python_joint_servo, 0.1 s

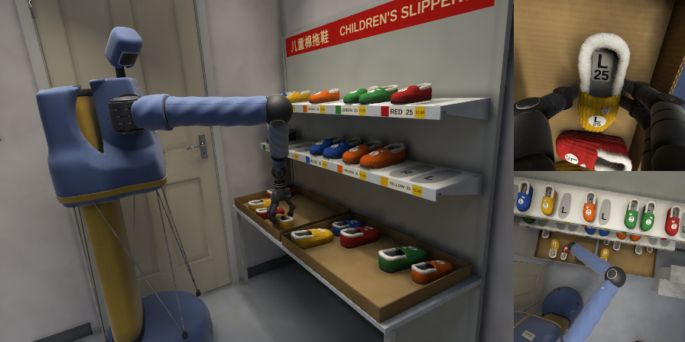R joints 89 23 -124 96 -56 -5 -26, 719 -91 42, 0 0 -100, -99 -16 0, 61, tips 0 -42 176, 15 41 178, -15 42 178. Torso joints 671. Base. Camera 171 -1548 729, 27 93 -26, 95 -31 -9
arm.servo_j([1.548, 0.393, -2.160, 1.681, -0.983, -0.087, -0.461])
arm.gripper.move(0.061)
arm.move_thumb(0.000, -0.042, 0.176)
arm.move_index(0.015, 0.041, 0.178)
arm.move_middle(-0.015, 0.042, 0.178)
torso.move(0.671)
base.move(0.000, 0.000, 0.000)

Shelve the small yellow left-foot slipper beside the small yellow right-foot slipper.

arm.servo_j([1.576, 0.404, -2.145, 1.708, -1.009, -0.074, -0.446])
arm.gripper.move(0.046)
arm.move_thumb(0.000, -0.024, 0.172)
arm.move_index(0.015, 0.026, 0.175)
arm.move_middle(-0.015, 0.026, 0.175)
